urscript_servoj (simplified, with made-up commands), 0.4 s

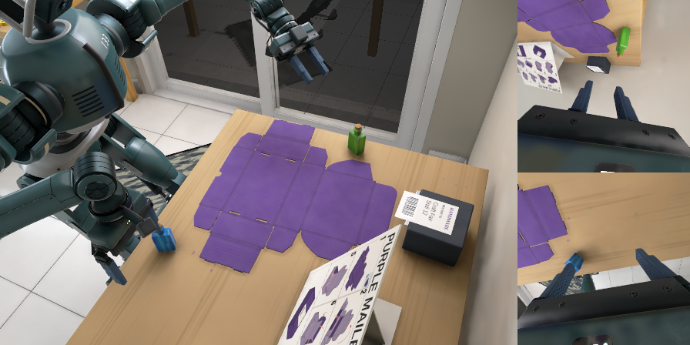R joints 110 70 -96 111 -83 98 -139, 415 -337 148, 5 -3 -100, 0 -100 3, 110. L joints 101 63 -95 106 -100 35 18, 592 215 201, 73 -45 -51, 53 85 0, 40. Torso joints 250. Base. Camera 854 -636 852, -31 59 -74, 92 38 -9
right: servoj([1.9121, 1.2146, -1.6783, 1.9359, -1.4433, 1.7081, -2.4201])
right: rq_move(0)
left: servoj([1.7543, 1.1030, -1.6626, 1.8422, -1.7424, 0.6105, 0.3156])
left: rq_move(163)
set_torso([0.250])
set_base([0.000, 0.000, 0.0000])

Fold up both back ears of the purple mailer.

right: servoj([1.9639, 0.8961, -1.6965, 1.6792, -1.4443, 1.6817, -2.3707])
left: servoj([1.7543, 1.1032, -1.6624, 1.8420, -1.7406, 0.6099, 0.3138])
